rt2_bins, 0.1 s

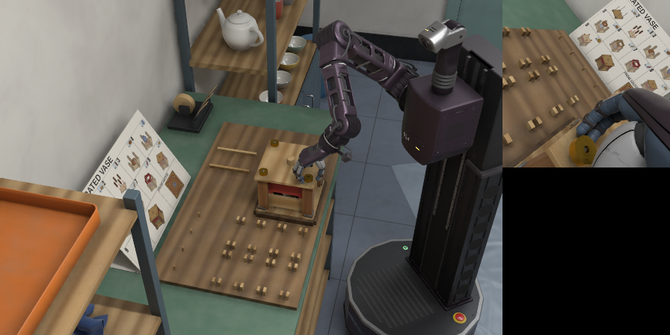R 466 3 189, 0 -1 -100, 94 -33 0, 33, tips 13 17 104, 20 63 105, 5 62 105, -8 34 51, -18 34 45. Base. Camera 1088 1230 1468, -25 -70 -67, -93 37 -4

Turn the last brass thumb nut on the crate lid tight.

0 128 127 128 129 128 168 150 128 128 128 128 128 128 128 128 128 128 128 129 128 128 129 128 128 128
